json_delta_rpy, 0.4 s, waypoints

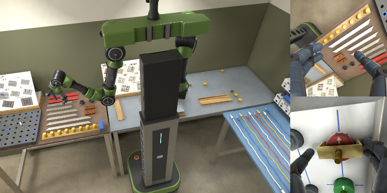R 327 -237 89, 9 8 -99, -3 -100 -8, 102, tips 0 -60 145, 12 59 147, -12 59 147. L 151 635 379, 0 0 -100, 67 74 0, 64, tips 0 41 145, 12 -40 146, -12 -40 146. Base. Camera -1062 320 1423, 71 -17 -68, -25 -97 -2

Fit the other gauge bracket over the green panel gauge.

{"right": {"position": {"x": 13.8, "y": -4.8, "z": 38.5}, "rotation": {"roll": -2.0, "pitch": -3.6, "yaw": 4.6}, "thumb": {"thumb_x": 0.0, "thumb_y": -0.3, "thumb_z": -0.1}, "index": {"index_x": 0.0, "index_y": 0.1, "index_z": -0.1}, "middle": {"middle_x": 0.0, "middle_y": 0.4, "middle_z": -0.1}}, "left": {"position": {"x": 0.1, "y": -0.1, "z": 0.0}, "thumb": {"thumb_x": 0.0, "thumb_y": 0.3, "thumb_z": 0.0}, "index": {"index_x": 0.0, "index_y": 0.2, "index_z": 0.0}, "middle": {"middle_x": 0.0, "middle_y": 0.2, "middle_z": 0.0}}, "base": {"forward": 0.0, "left": 0.1, "turn_left": 0.0}}
